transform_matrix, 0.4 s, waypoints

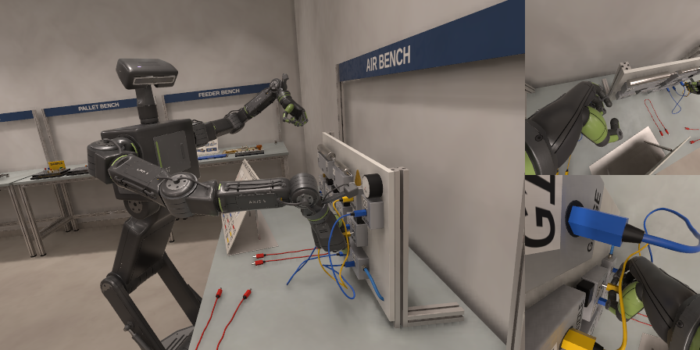R 693 -59 161, 14 90 -42, 23 -44 -87, 2, tips 16 34 106, 19 57 108, 6 45 62, -10 43 56, -22 42 51. L 398 440 409, -1 -70 -71, -87 -35 36, 14, tips 17 -26 106, 17 -67 107, 6 -44 75, -9 -40 66, -21 -39 60. Base. Camera 842 -841 554, -42 87 -25, 91 41 -11
right matrix: 0.962 0.231 0.144 0.693 -0.027 -0.443 0.896 -0.059 0.271 -0.866 -0.420 0.161; gripper: 0.002; thumb: 0.016 0.034 0.106; index: 0.019 0.057 0.108; middle: 0.006 0.045 0.062; ring: -0.010 0.043 0.056; little: -0.022 0.042 0.051
left matrix: 0.497 -0.868 -0.014 0.398 -0.624 -0.346 -0.701 0.440 0.603 0.357 -0.713 0.409; gripper: 0.014; thumb: 0.017 -0.026 0.106; index: 0.017 -0.067 0.107; middle: 0.006 -0.044 0.075; ring: -0.009 -0.040 0.066; little: -0.021 -0.039 0.060
base: 0.000 0.000 0.000

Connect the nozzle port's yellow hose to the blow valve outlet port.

right matrix: 0.961 0.238 0.142 0.700 -0.024 -0.441 0.897 -0.059 0.276 -0.866 -0.418 0.167; gripper: 0.001; thumb: 0.020 0.056 0.092; index: 0.023 0.035 0.093; middle: 0.006 0.044 0.064; ring: -0.010 0.043 0.057; little: -0.021 0.041 0.052
left matrix: 0.501 -0.866 -0.008 0.399 -0.617 -0.350 -0.705 0.441 0.608 0.358 -0.709 0.409; gripper: 0.015; ring: -0.009 -0.040 0.067
